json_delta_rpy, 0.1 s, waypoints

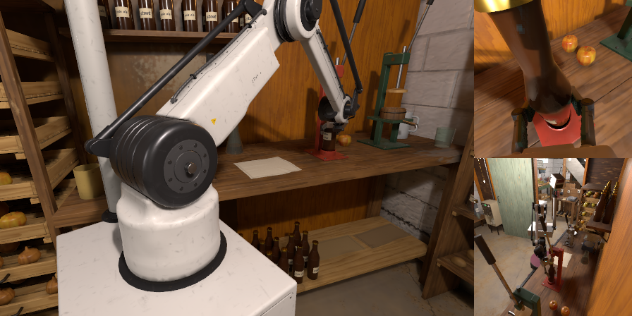R 951 289 120, 56 59 -58, 72 -69 0, 57. Base. Camera -93 -370 378, 56 77 -32, 80 -59 -2

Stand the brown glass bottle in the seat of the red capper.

{"arm": {"position": {"x": -1.3, "y": 0.6, "z": 0.4}, "rotation": {"roll": 0.4, "pitch": -0.3, "yaw": 0.4}, "grip": 0.37}, "base": {"forward": 0.3, "left": -0.1, "turn_left": 0.0}}
